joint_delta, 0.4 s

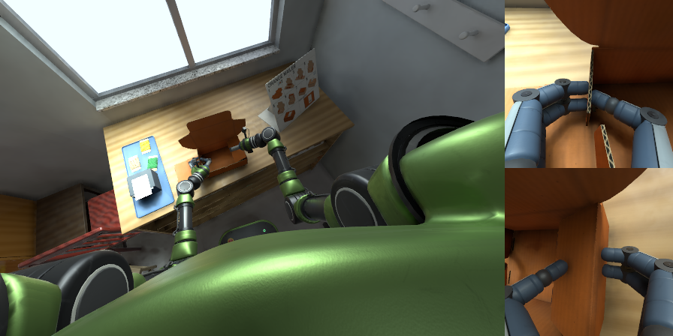R joints 1 5 85 62 -79 59, 587 -88 836, 49 34 -80, 24 -94 -25, 39, tips 0 -34 130, 12 22 131, -12 22 131. L joints -3 -9 86 74 -39 19, 586 136 818, 91 0 -42, -1 -100 -4, 0, tips 0 8 129, 12 -7 130, -12 -6 130. Torso joints 664. Base. Camera 89 -18 1646, 39 -12 -91, -29 -96 0

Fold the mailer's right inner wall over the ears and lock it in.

R451460523423651477494t500507499i500501499m500500499 L499500485536508447500t500489493i500511491m500512493 B500500500
